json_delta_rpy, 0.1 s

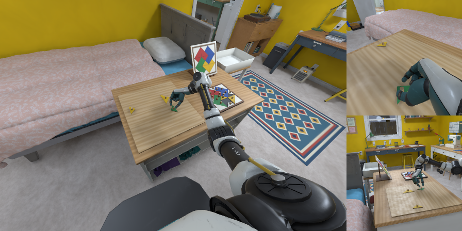R 574 -253 49, -28 49 -83, 87 50 0, 12, tips 15 28 125, 15 65 125, 6 43 74, -10 40 66, -21 39 60. Base. Camera 124 -35 579, 55 -27 -79, -39 -92 4

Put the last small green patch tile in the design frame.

{"arm": {"position": {"x": 0.0, "y": -0.3, "z": -4.1}}}
